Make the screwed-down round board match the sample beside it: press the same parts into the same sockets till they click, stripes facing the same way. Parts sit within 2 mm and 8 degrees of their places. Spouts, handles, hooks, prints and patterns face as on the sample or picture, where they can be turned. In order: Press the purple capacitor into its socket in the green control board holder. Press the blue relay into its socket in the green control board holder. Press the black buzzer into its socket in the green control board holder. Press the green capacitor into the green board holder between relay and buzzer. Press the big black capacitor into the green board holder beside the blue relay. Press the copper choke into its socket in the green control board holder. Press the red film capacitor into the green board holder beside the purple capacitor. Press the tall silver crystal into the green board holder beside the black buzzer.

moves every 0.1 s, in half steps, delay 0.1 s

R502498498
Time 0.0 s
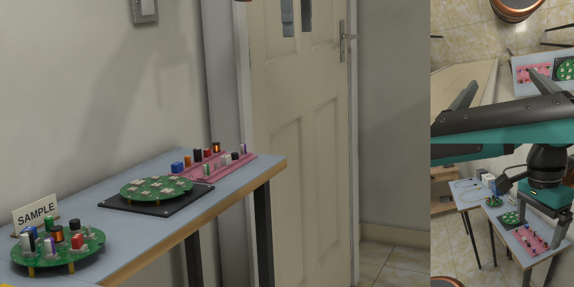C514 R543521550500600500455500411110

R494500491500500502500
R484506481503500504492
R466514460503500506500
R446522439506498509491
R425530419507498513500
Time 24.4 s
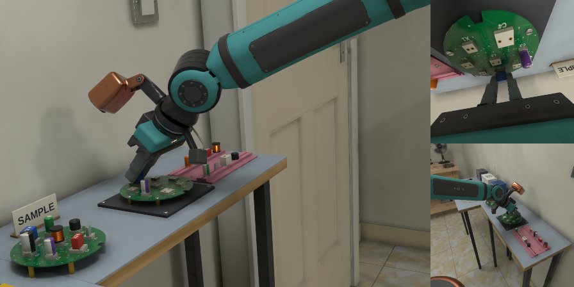C514 R459576497444575534448500415021

hold
R496528503
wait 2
R498520500
R498512500
R500504500
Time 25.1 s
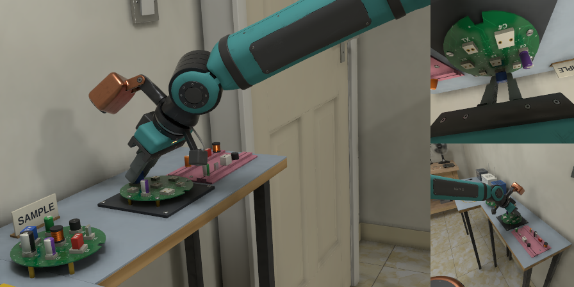C514 R459576497444575534448500415021

R502496498
R502494498
R502494498500500500500
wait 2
R502494498500500500510
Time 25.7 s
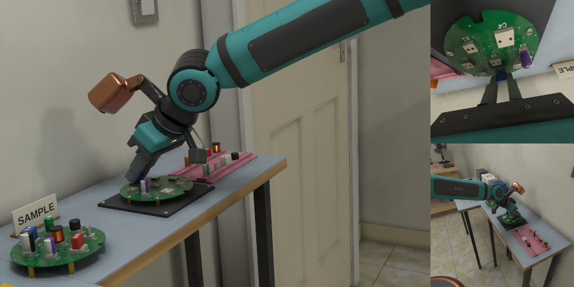C514 R459576498445576534448500415021

R502494498500500500507
hold
hold
hold
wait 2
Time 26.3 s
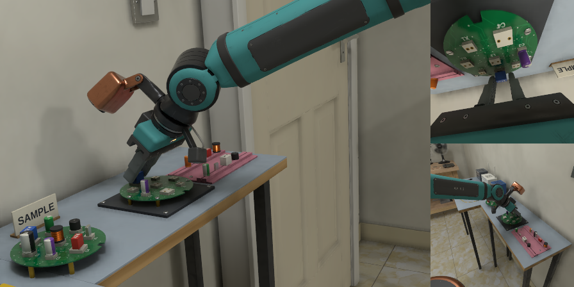C514 R459576497445576534448500415028

hold
R502498502
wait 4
R502482500
R504466501500498500500
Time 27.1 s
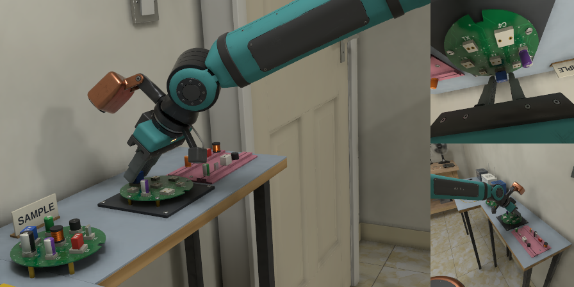C514 R459576497445576534448500415028

R514444508497490496500
R526434517496478491500
R540446527493462485500
R550468537492450479500
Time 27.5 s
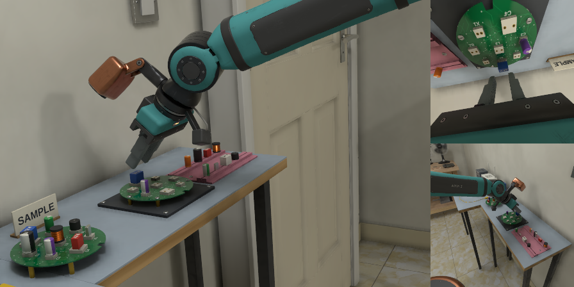C514 R461568499445578529453500412028

R559488542491440475500
R568498548492432471500
R578502554494424469500
R583502559498420466500
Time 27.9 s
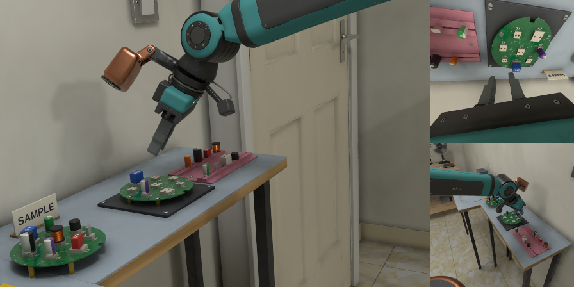C514 R470566506450586509483501401028

R585504563501420465500
R588504565505420464500
R590504566509420464500
R590504568514420465500
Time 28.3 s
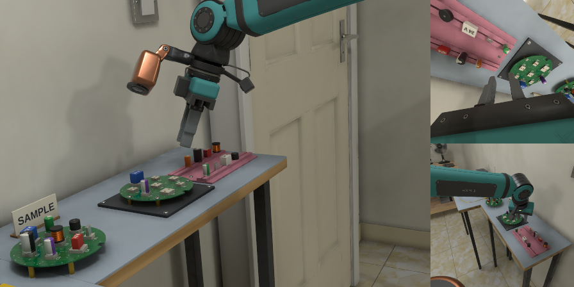C514 R483567515466594492526501403028

R589504571516420464500
R589504572520420468500
R585506573523424469500
R578512568524428475500
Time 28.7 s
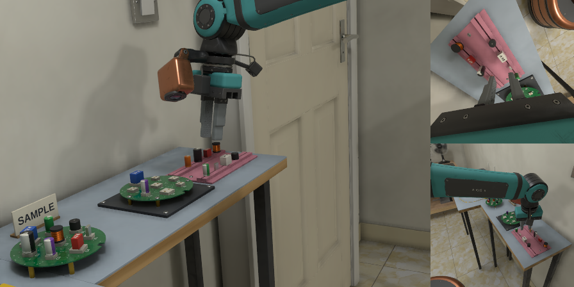C514 R496568526487599490564501423028

R566520557523442479500
R544530538516460487500
R525530522511478492500
hold
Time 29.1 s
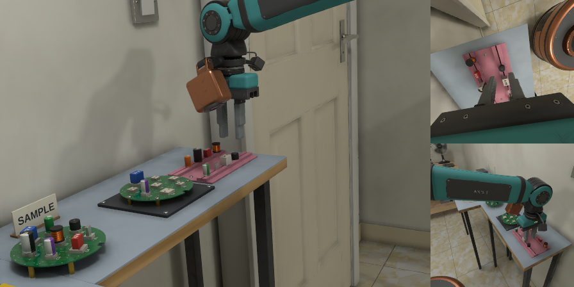C514 R505571535498600498584501446028

hold
R502502500
hold
hold
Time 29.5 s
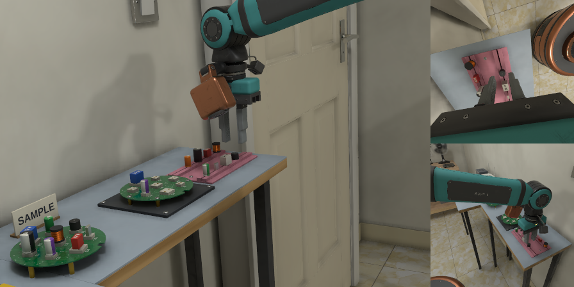C514 R506573536500600500585500448028

hold
hold
hold
hold
R499498496
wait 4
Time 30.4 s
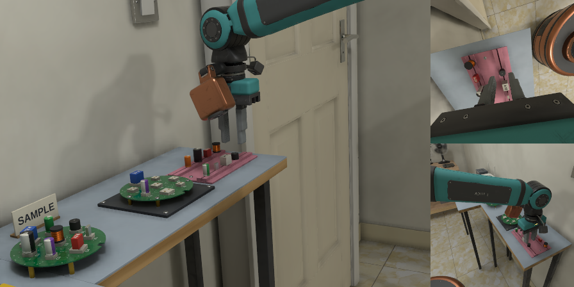C514 R506573535500600500585500448028

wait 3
R502506500
R502516500
R502528500
R502536498
R502536498
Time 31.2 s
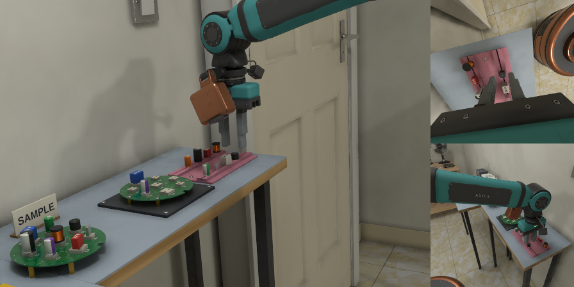C514 R506576536500600500585500448028

R502532498
hold
R502510498
hold
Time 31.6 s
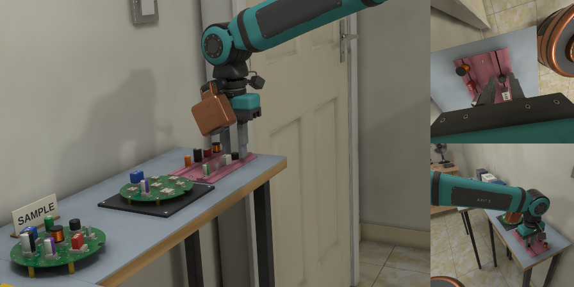C514 R506581535500600500585500448028

R502498500500500500472
R502498500
hold
hold
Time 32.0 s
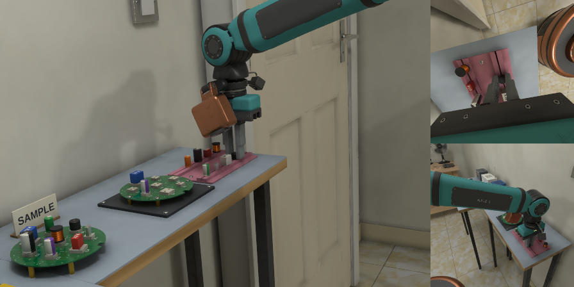C514 R506581536500600500585500448014

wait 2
R500486498
R500468498
R499440496
R496418489
R475420466
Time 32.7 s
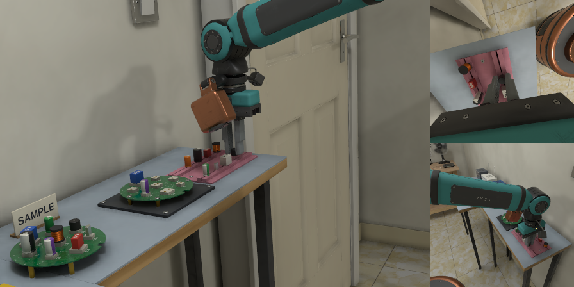C514 R506578536500600500585500448014

R451434438
R430460412
R417478398500498500500
R414490390
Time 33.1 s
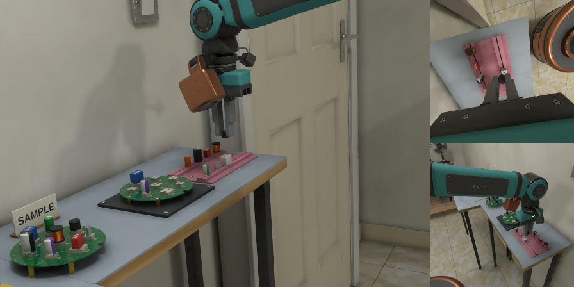C514 R500567528500600500585500448014

R412496391
R412498391
R417502394
R430514412
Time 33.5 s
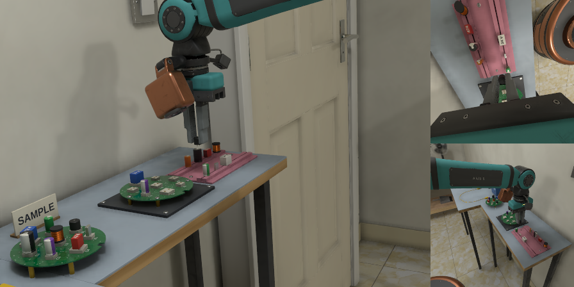C514 R486566512500600500586500449014

R449528434
R470536461
R486536480
R497524493
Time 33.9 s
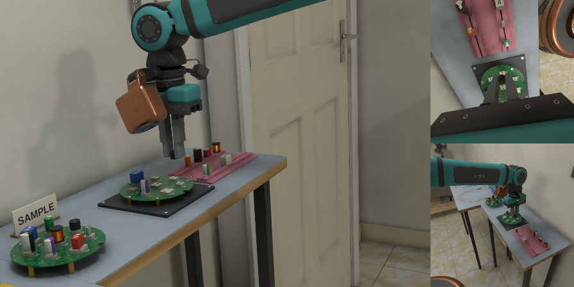C514 R477570500500600500586500449014

hold
R502502500500498500500
R502500500
hold
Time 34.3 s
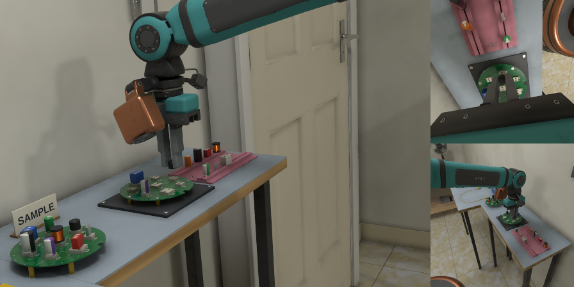C514 R476573499500600500586500449014

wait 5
R502496502
hold
hold
R502498500
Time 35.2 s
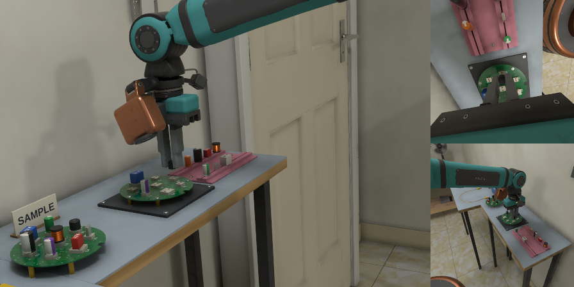C514 R476573499500600500586500449014

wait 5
R502506500
R502516498
R502522498
R502522498
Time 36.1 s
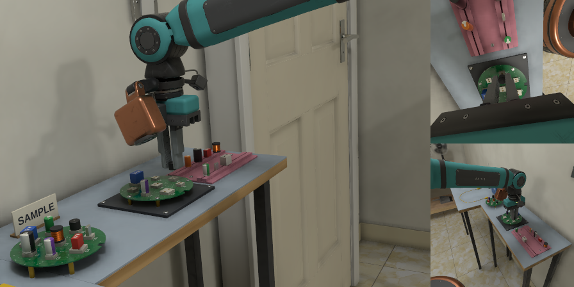C514 R476574499500600500586500449014

R502520500
R502518500
R502516500
R502516500
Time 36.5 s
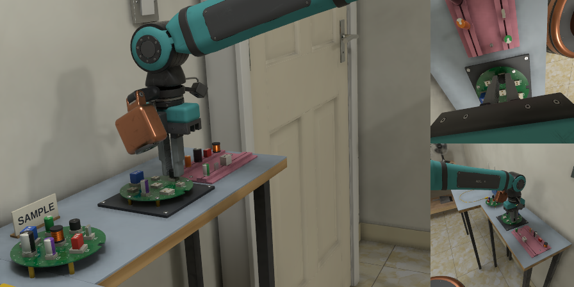C514 R476577499500600500586500449014

R502520500
R502524500
R502526500
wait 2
R502518500
R502510500
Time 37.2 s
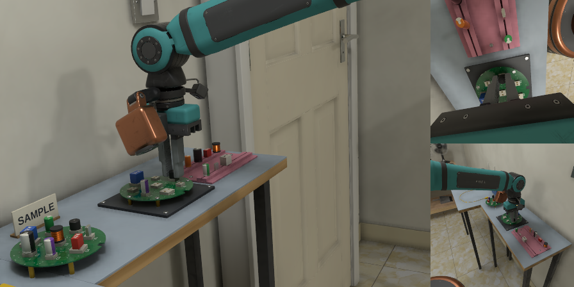C514 R476577499500600500586500449014

R502502500
R502496500
hold
hold
hold
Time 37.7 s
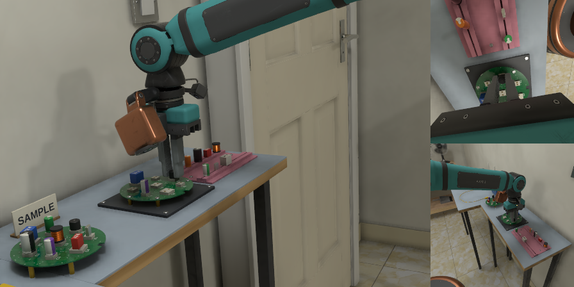C514 R476577499500600500586500449014

R502494500500500500510
R502494500500500500507
hold
hold
hold
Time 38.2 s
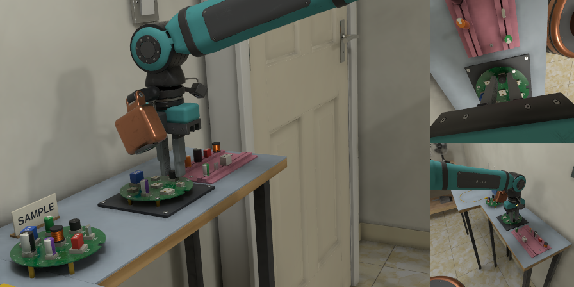C514 R476577499500600500586500449021

R502498500
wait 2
R502486500
R504472499
R509448504
R521436514500502500504
R546446536
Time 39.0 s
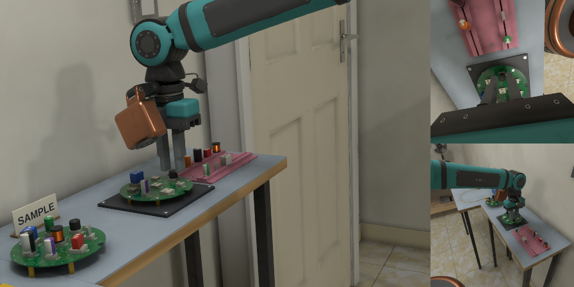C514 R477574499500600500586500449021

R569468554500502500503
R579498562500502500500
R574516555
R550528539
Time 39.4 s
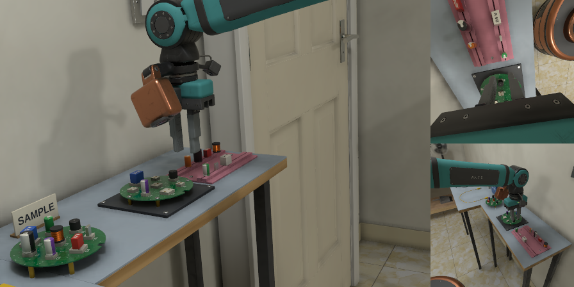C514 R485568506500600500586500448026

R530530521
R514522508
R506512501
hold
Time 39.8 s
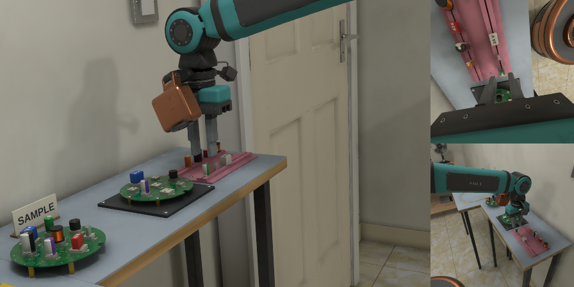C514 R491572511500600500585500448026

hold
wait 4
R502506500
R502514500
R502528500
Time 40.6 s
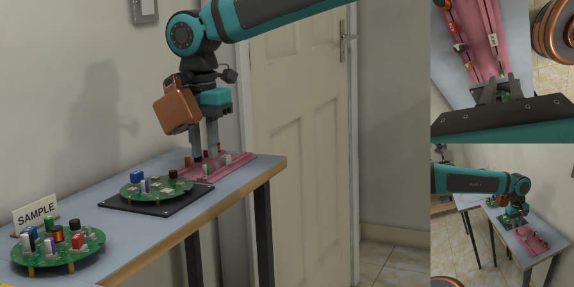C514 R491573511500600500585500448026

R500534500
R502536500
R502530500
R502520500
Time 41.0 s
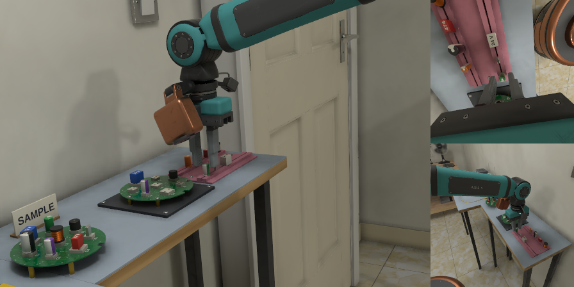C514 R491578511500600500585500448026

hold
hold
R502498498500500500474
hold
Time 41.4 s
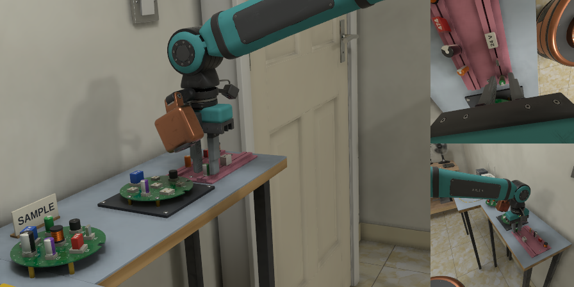C514 R491581511500600500585500448026

hold
hold
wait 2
R502484500
R502468500500502502500
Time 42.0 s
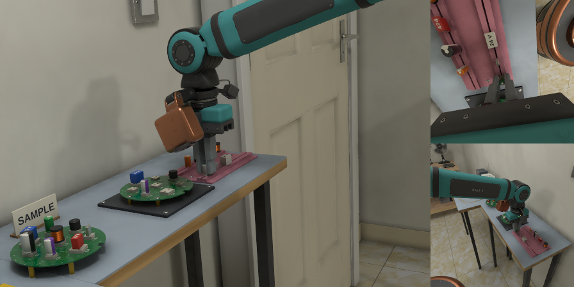C514 R491581511500600500585500448011

R500438498500510502500
R497418496500522500500
R492422491500546500500
R490440488500568500500
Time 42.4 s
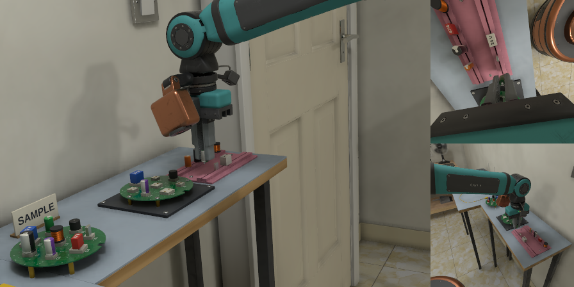C514 R491572511500600500582500443011

R487464484500586500500
R487478484500594500500
R487488484500596500500
R485492485500598500500
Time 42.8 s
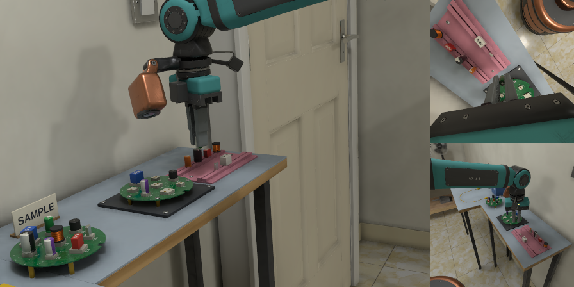C514 R489566509500600500549500413011

R483496485500598502500
R482496483500598502500
R481498485500598502500
R481498485500598500500
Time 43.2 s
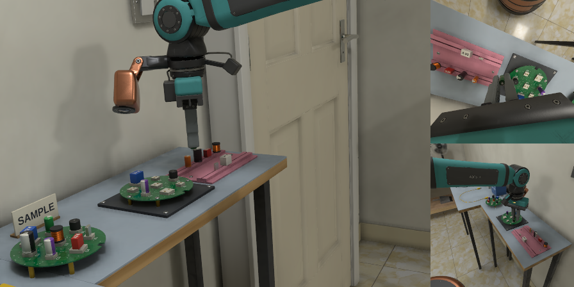C514 R486566507500600500499500400011

R479498488500598500500
R477498488500596500500
R475498488502596500500
R475498488500598500500
